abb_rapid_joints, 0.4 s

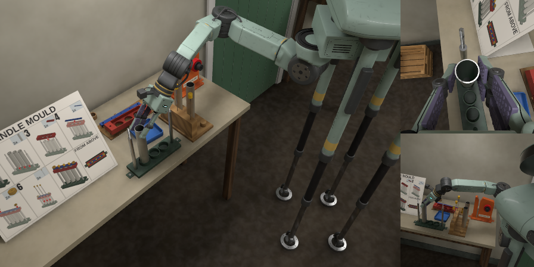R joints 35 98 -83 109 -103 62 38, 781 263 180, 47 42 -78, 66 -75 0, 32. Torso joints 609. Base. Camera 525 1042 1003, 5 -69 -73, -100 -8 1
MoveAbsJ [35.1,97.6,-82.9,109.0,-103.2,62.0,38.1], vmax, fine, tool0;
g_MoveTo 31.7;
Set_torso [608.9];
Set_base [0.0,0.0,0.0];

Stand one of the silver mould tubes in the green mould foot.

MoveAbsJ [35.3,96.9,-83.6,109.4,-104.3,61.2,38.7], vmax, fine, tool0;
g_MoveTo 22.1;
